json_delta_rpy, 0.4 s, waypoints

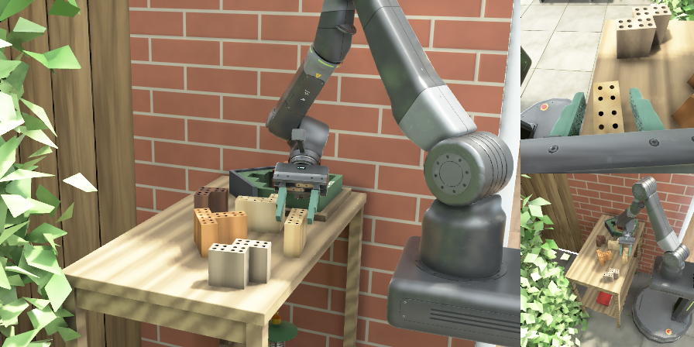R 387 -41 77, -11 81 -57, 99 13 1, 52. Base. Camera 30 1202 525, 32 -91 -27, -94 -33 1

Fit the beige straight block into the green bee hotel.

{"arm": {"position": {"x": -0.7, "y": 1.9, "z": -14.0}, "rotation": {"roll": -0.1, "pitch": 0.0, "yaw": 0.0}, "grip": 0.11}, "base": {"forward": -0.5, "left": 0.0, "turn_left": 0.0}}
